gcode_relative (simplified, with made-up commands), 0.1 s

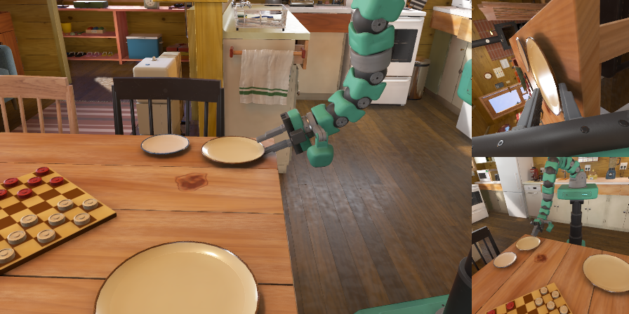R 585 -291 27, 90 -15 -41, -40 8 -91, 28. Camera 855 618 459, -19 -88 -45, -98 20 1

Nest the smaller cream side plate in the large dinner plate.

G91 G1 X1.7 Y-0.2 Z0.0 A0.0 B0.0 C0.0 S28.5
